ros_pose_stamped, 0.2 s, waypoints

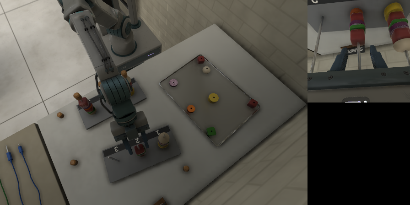R 698 -220 132, 60 -10 -80, 16 99 0, 47. Base. Camera 804 -213 712, -35 20 -92, 51 86 -1
pose: {position: {x: 0.6984, y: -0.2200, z: 0.1319}, orientation: {x: 0.076, y: 0.945, z: -0.027, w: 0.318}}
gripper: {position: 0.0473}
base: {forward: 0.0000, left: 0.0000, turn_left: 0.000}

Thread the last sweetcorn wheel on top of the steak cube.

pose: {position: {x: 0.6946, y: -0.2119, z: 0.1808}, orientation: {x: 0.075, y: 0.945, z: -0.027, w: 0.318}}
